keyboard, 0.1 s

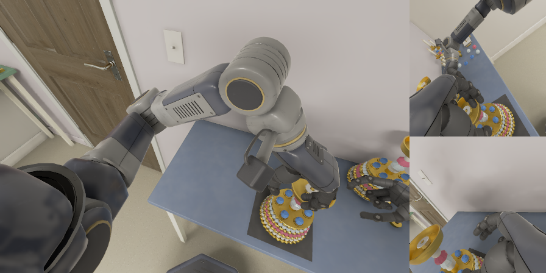R 379 439 169, -91 41 10, 11 0 99, 57, tips 15 11 124, 24 83 125, 7 83 125, -10 40 66, -21 39 60. L 158 322 133, 0 100 0, -93 0 36, 38, tips 16 -20 125, 24 -73 126, 6 -73 125, -10 -41 66, -22 -39 59. Base. Camera 627, 0 76 65, 100 0 0

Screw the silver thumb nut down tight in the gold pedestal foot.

L> d6 f3 w3
